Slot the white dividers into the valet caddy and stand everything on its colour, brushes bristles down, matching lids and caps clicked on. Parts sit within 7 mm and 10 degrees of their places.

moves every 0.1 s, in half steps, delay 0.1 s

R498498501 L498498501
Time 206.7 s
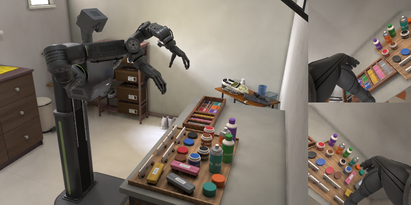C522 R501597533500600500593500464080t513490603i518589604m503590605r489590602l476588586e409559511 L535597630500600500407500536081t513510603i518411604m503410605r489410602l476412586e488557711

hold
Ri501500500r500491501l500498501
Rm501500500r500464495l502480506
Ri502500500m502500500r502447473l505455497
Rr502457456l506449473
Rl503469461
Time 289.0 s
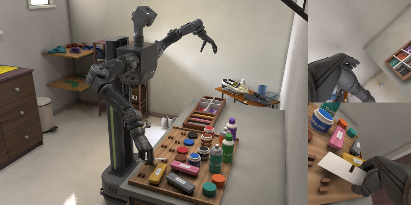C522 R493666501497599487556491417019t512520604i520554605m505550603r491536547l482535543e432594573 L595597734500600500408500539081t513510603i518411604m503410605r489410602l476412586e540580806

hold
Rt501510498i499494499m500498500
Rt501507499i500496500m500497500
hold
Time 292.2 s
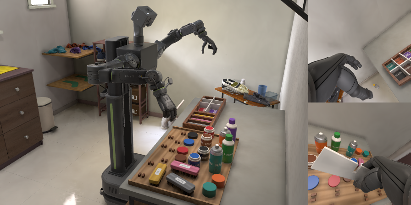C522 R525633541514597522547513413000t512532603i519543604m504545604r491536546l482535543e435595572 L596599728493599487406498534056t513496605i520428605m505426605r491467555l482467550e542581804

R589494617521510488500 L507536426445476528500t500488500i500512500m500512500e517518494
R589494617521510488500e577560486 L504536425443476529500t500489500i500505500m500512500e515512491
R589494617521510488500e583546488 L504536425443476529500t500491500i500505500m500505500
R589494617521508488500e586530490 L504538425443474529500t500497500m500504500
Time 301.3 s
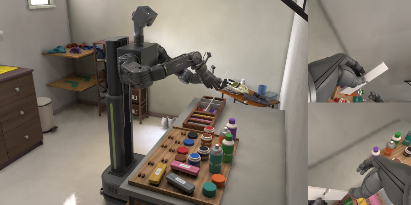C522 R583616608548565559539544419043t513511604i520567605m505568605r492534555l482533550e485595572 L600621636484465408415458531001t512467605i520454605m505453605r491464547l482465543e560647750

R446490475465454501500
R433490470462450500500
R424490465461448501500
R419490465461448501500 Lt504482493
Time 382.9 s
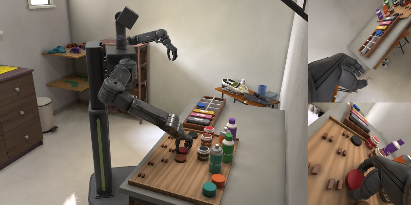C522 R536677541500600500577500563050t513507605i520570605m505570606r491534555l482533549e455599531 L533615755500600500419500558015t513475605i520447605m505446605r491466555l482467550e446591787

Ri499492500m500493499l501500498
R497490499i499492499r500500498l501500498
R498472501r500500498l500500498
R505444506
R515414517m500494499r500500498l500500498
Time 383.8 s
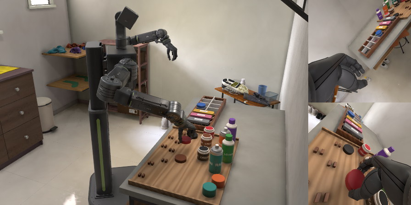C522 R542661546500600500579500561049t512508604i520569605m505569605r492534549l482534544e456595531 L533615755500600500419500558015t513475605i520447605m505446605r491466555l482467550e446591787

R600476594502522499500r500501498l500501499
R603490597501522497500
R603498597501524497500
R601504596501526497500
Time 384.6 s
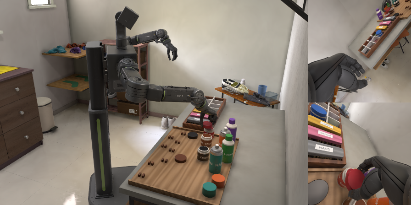C522 R572658574500600500591500541049t512508604i520569605m505569605r492535547l482535543e486599533 L533615755500600500419500558015t513475605i520447605m505446605r491466555l482467550e446592787

hold
hold
hold
hold
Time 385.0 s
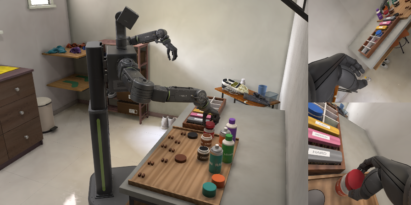C522 R574659576500600500591500541049t512508604i520569605m505569605r492535547l482535543e488599533 L533615755500600500419501558015t513475605i520447605m505446605r491466555l482467550e446592788

R497506499
R497512499
R497520499
R498522501
R498522501
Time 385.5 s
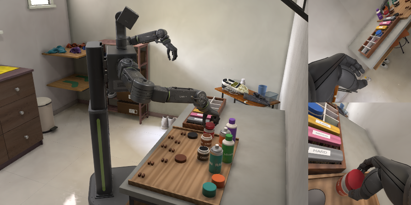C522 R574662576500600500591500541049t512508604i520569605m505569605r492535547l482535543e488599533 L533615755500600500419500558015t513475605i520447605m505446605r491466555l482467550e446592787

R498520501t501510499i500495500m500496499r500501500
Rt500503500i500498500m500498500
Rt500499500i500501500m500501500r500499500
R497498499t500499500i500501500m500501500r500499500
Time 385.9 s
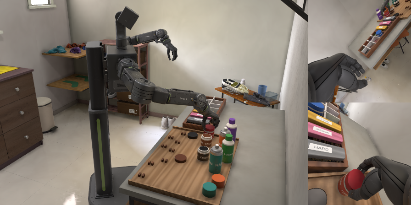C522 R574665576500600500591500541050t512507604i520569605m505569606r492536547l482535543e489600533 L533615755500600500419500558015t513475605i520447605m505446605r491466555l482467550e446592787

R497494499t500499500i500502500m500502500
R497480499t500498500i500503500m500503500
R495468498t500495500i500506500m500507500r500500501l500500501
R483468492t500496500l501498502
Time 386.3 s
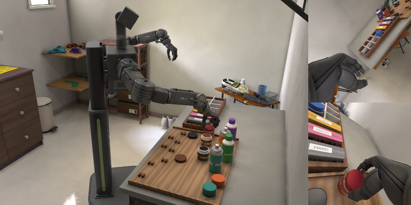C522 R574663576500600500591500541055t512505604i520573605m505572606r492535547l482535543e489600533 L533615755500600500419500558015t513475605i520447605m505446605r491466555l482467550e446592787

R467478487m500503500r500499505l500499504
R455488479t501500500r500499504l500499503
R450498477
R460512481r500500502l500500501
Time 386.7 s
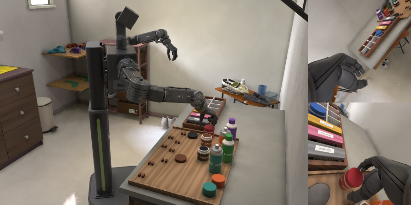C522 R569660574501600500591499541062t512502604i520577605m505577606r492534552l482533547e484598532 L533615755500600500419500558015t513475605i520447605m505446605r491466555l482467550e446592787

R474526488l500500501
R488532497r500500502
R495534498r500500502l501500503
R495532498r500500502
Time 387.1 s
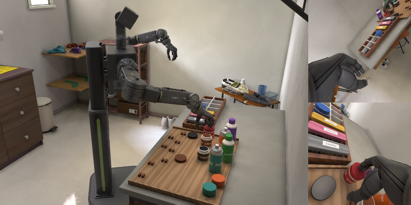C522 R566662572502600500591498541063t513502604i520577605m505577605r492534554l482533548e480597531 L533615755500600499419501558015t513475605i520447605m505446605r491466555l482467550e446591787

R496528497l500500501
R496514497l500500501
R499500498
R507488501i500498501
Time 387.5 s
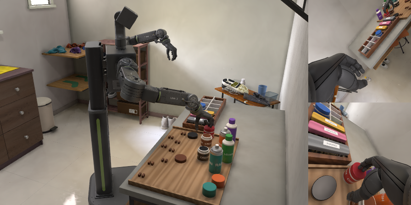C522 R565662572504600501591496541064t513502604i520578605m505579604r492534555l482533550e479597531 L532615755500600499419501558015t513475605i520447605m505446605r491466555l482467550e446591787

R516482506m501497502
R531482514
R541486521
R539500521i500501499m500501499
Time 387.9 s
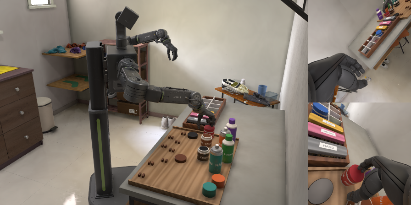C522 R569660573501600500591499541061t513502604i520576606m506576606r492534555l482533550e483598532 L533615755500600500419500558015t513475605i520447605m505446605r491466555l482467550e446591787

R533512518
R519522508
R509526505t500503500i500497500m500497500
R502522499t500506500i500493500m500495500
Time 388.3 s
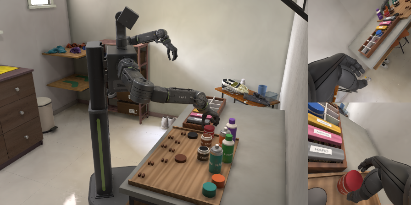C522 R574663576500600500591500541061t513502604i520576605m506576605r492534555l482533551e488600533 L533615755500600500419500558015t513475605i520447605m505446605r491466555l482467550e446592787

R498514501m500495500
Rt500505500i500494500m500495500
Rt500505500i500498500m500495500
Rt499500500i500499500m500495500
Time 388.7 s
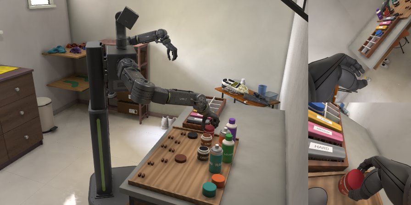C522 R574665576501600500591500541051t513507604i520571605m506570605r492534555l482533551e489600533 L533615755500600500419501558015t513475605i520447605m505446605r491466555l482467550e446592787

Rt500503500i500498500m500499500l500500499
Rt501508500i500495500m500498499r500500499
Rt501514499i499493500m500496499r500500497l500500498
Rt501514499m499495499l501500498
Rt501514499i499493500m499494499
R500492500t501519498i499489500m500491499r500500498l501500498
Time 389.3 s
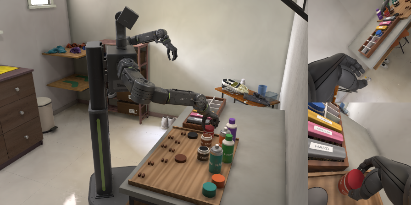C522 R574665576500600500591500541049t513508604i520570605m505570605r492534553l483533548e489600533 L533615755500600500419500558015t513475605i520447605m505446605r491466555l482467550e446591787

R500476500t501520497i499489499m500490498r500500498
R499446507t501521497i499488499r500500498l500500498
R500414520r500500498l500500498
R500396542t502521497r500500498
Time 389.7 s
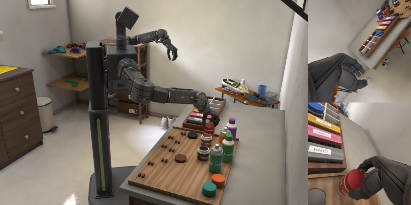C522 R574658577500600500591500541048t512508604i520569606m505569605r492534550l482533546e488599533 L533615755500600500419500558015t513475605i520447605m505446605r491466555l482467550e446592787

R504394569r500500498l500500498
R507410594
R510432615
R510454628r499501499l500501499
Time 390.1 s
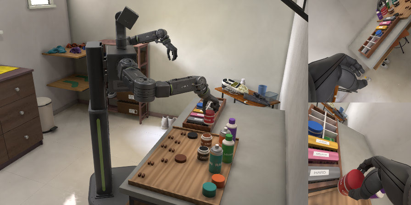C522 R575645587500600500591500541048t513508604i520569606m505569605r492534549l482533544e491598534 L533615755500600500419500558015t513475605i520447605m505446605r491466555l482467550e446591787

R509470635
R509478637e595504550
R510482639
R510482639r500501499l500501499
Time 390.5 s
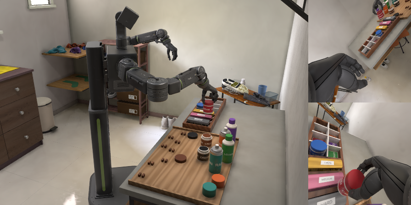C522 R577640608500600500591500541048t513508604i520569606m505569605r491534548l482534543e504600540 L533615755500600500419500558015t513475605i520447605m505446605r491466555l482467550e446592787

R508482640
R508482640
R508482638e590498597
R509484637e583482600
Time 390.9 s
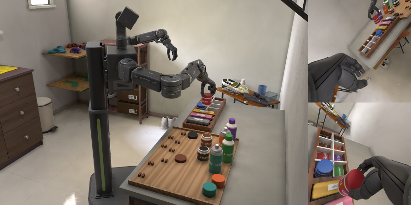C522 R579637631500600500591500541048t513508604i520569606m505569605r491535547l482535543e520600552 L533615755500600500419500558015t513475605i520447605m505446605r491466555l482467550e446592788

R508486638502500499500e577464607
R509498635e567462610 Le500498500
R510518628e558482608
R507544609e544508599
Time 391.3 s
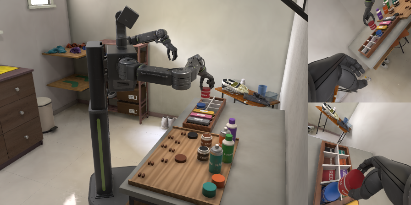C522 R580636653500600500591500541048t513508604i520569606m505569605r491535547l482535543e533596569 L533615755500600500419500558015t513475605i520447605m505446605r491466555l482467550e446591787

R505570582e530530579
R502578552e518534553
R500570524
R497552508
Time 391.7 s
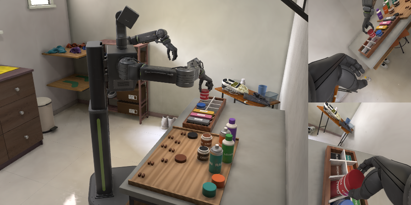C522 R582646667500600500591500541048t513508604i520569606m505569605r491535547l482535543e539598583 L533615755500600499419500558015t513475605i520447605m505446605r491466555l482467550e446591787

hold
hold
hold
hold
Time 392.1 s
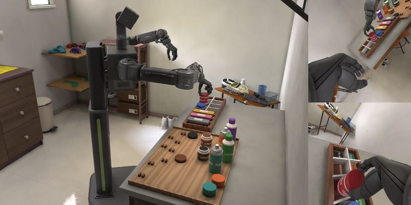C522 R582651668500600500591500541048t513508604i520569606m505569605r491535547l482535543e540602584 L533615755500600499419501558015t513475605i520447605m505446605r491466555l482467550e446592787

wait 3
R499498494
hold
hold
Rt500521497m501491499r500501500
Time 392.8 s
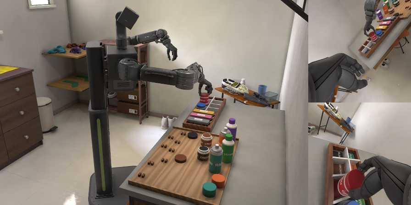C522 R582651667500600500591500541048t513508604i520569606m505569605r491535547l482535543e539602584 L533615755500600499419501558015t513475605i520447605m505446605r491466555l482467550e446592787

hold
hold
hold
hold
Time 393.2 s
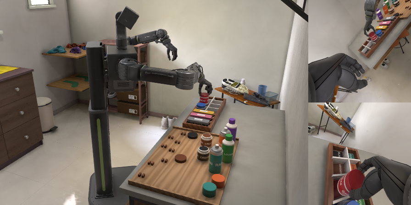C522 R582651667500600500591500541048t511508604i520569606m506569606r492536547l482535543e539602584 L533615755500600499419501558015t513475605i520447605m505446605r491466555l482467550e446592787

R499510498t503521497
R500522500
R498538501501500502500
R498544501
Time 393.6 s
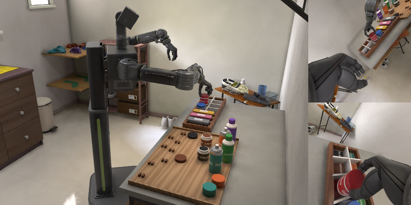C522 R582654667500600500591500541048t512508604i520569606m506569606r492536547l482535542e539603584 L533615755500600499419501558015t513475605i520447605m505446605r491466555l482467550e446592787

R497546499
R499542498
R498534496
R498526496t502516498i499491499m499493499
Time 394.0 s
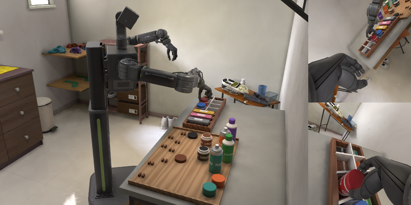C522 R582661667499600500591500541048t512508604i520569606m506569606r492536547l482535542e539607585 L533615755500600499419501558015t513475605i520447605m505446605r491466555l482467550e446592787

Rt501505500i500497500m500498500
R497504499t500499500i500501500m500501500
Rt500499500
Rt500499500i500502500m500502500
Rt500498500i500503500m500503500
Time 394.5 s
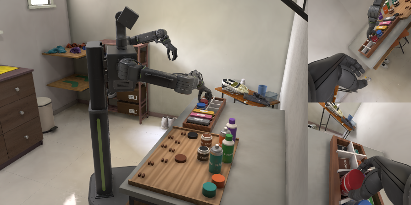C522 R582663668500600501591500541052t512506604i520571606m506571606r492536547l482535542e539608585 L533615755500600499419501558015t513475605i520447605m505446605r491466555l482467550e446592787

Rt500495500i500506500m500506500r500499501l500500501
Rt500494500i500506500m500506500
Rt500496500r500498505l500499503
R498496496r500499504l501498505
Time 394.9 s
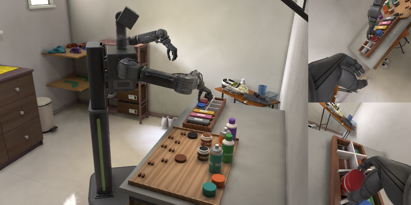C522 R582663668499600501591500541063t512501604i520577606m506577606r492535548l481535543e539608585 L533615755500600499419501558015t513475605i520447605m505446605r491466555l482467550e446592787

R498484496
R498468496t501499500i500502500m499502500r500500502l500500502
R497442493l500500501
R492422484r500500502l500500501e499458485
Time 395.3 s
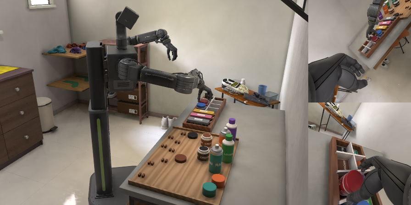C522 R582659667500600501591500541067t513499604i520579606m505579606r492534553l482533548e539607584 L533615755500600499419501558015t513475605i520447605m505446605r491466555l482467550e446592788

R483416455500502500500l501499502e489452459
R471424425500504500500r500500502l500500501e476458430
R462448392500510500500r500500502l500500501e460472406
R456472375500514500500e446482391
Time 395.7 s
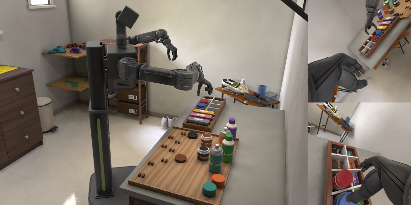C522 R578647658500600501592500539067t513499604i520579606m505579606r492534555l482533549e536600575 L533615755500600499419501558015t513475605i520447605m505446605r491466555l482467550e446591788

R452494366500518500500
R451508364500516500500
R450514362498516501500
R450518362498514501500
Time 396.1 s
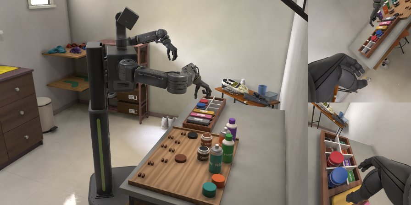C522 R572647640501600501595499532067t513499604i520580606m505579606r492534555l482533550e528599561 L533615755500600499419501558015t513475605i520447605m505446605r491466555l482467550e446592787

R450518362498514501500
R450518362499514503500
R449518363499516503500
R449518363499516503500
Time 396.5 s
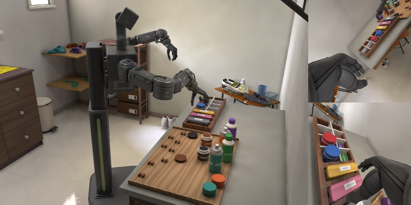C522 R565649618501600501597499524067t513499604i520580606m505579606r492534555l482533550e511600545 L533615755500600499419501558015t513475605i520447605m505446605r491466555l482467550e446592787

R449518363498514501500
R450518362500514500500
R451518364500514500500
R451518364500514500500
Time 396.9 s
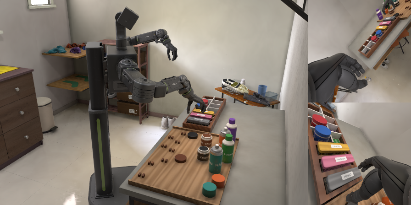C522 R557652596501600501599499516067t513499604i520580606m505579606r492534555l482533550e489599534 L533615755500600499419501558015t513475605i520447605m505446605r491466555l482467550e446592787

R451516364498514501500
R451516364498514501500
R449516365498514501500e384484502
R449516365500516500500
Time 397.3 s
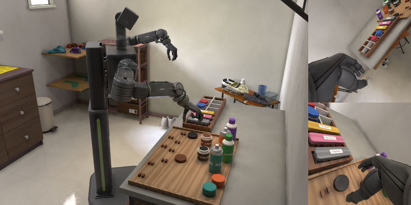C522 R549656571500600500600500508067t513499604i520580606m505579606r492534555l482533550e463595530 L533615755500600499419501558015t513475605i520447605m505446605r491466555l482467550e446592787

R452516366499516498500
R452516366500516500500
R451516364498514501500e433480516
R451516364498516501500e443484516
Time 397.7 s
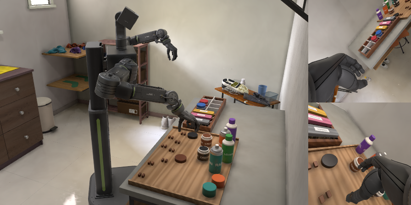C522 R541658550500600501600500499067t513499604i520580606m505579606r492534555l482533550e448592532 L533615755500600499419500558015t513475605i520447605m505446605r491466555l482467550e446592787

R450520366497516499500
R453522372499516498500
R461526394499512498500
R472526422
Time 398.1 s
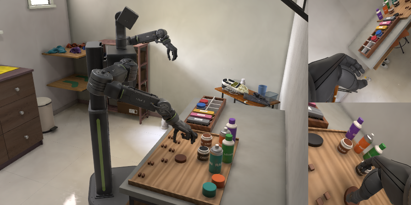C522 R534662529501600501600499491067t513499604i520580606m505579606r492534555l482533550e442589534 L533615755500600500419500558015t513475605i520447605m505446605r491466555l482467550e446591787

R482520453
hold
R497504493498500501500
R497500499
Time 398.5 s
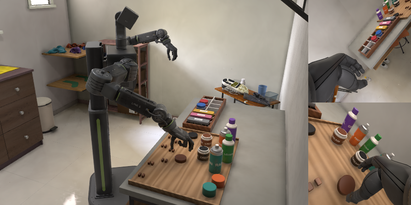C522 R532665523501600500599499490067t513499604i520580606m505579606r492534555l482533550e442589534 L533615755500600500419500558015t513475605i520447605m505446605r491466555l482467550e446591787

hold
hold
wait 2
R499500503
hold
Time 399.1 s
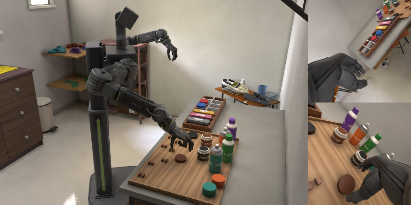C522 R532665523501600500599499490067t513499604i520580606m505579606r492534555l482533550e442589534 L533615755500600500419500558015t513475605i520447605m505446605r491466555l482467550e446591787

hold
hold
R499514503
R499528503
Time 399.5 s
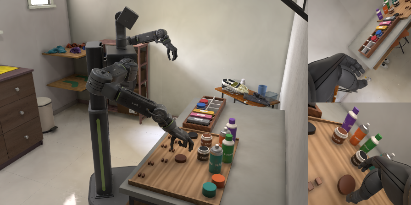C522 R532665524501600500599499490067t513499604i520580606m505579606r492534555l482533550e442589534 L533615755500600500419500558015t513475605i520447605m505446605r491466555l482467550e446591787

R498544501e519514493
R498552501e521518492
R498552501e519518493
R498546501t500503500i500498500m500498500
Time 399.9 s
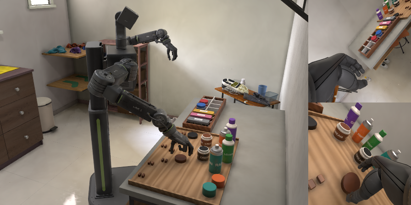C522 R532673524501600500599499490067t513499604i520580606m505579606r492534555l482533550e445591533 L533615755500600500419500558015t513475605i520447605m505446605r491466555l482467550e446591787

R498532501t500505500i500496500m500496500
R498518501t500505500m500495500
Rt500505500i500496500m500495500
Rt500505500i500496500m500495500
